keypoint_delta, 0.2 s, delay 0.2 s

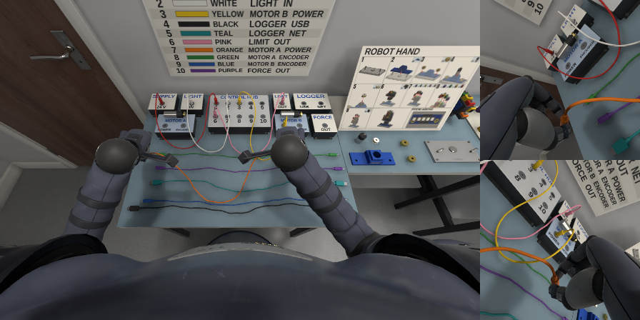R 147 534 299, 32 95 1, 0 -1 100, 1, tips 15 35 124, 16 58 125, 7 45 63, -10 43 56, -22 41 51. L -297 536 291, -33 94 1, 1 1 -100, 2, tips 14 -35 124, 16 -59 125, 7 -45 63, -10 -43 57, -22 -42 51. Base. Head 0 63. Camera 667, 0 89 45, 100 0 0

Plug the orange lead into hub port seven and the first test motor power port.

R465487544427512504427512495t502512497i502488496m500500500r500500500l501499501 L472486547574514503574514494t501492498i501507498m500501501r500500500l501500500 B500500500
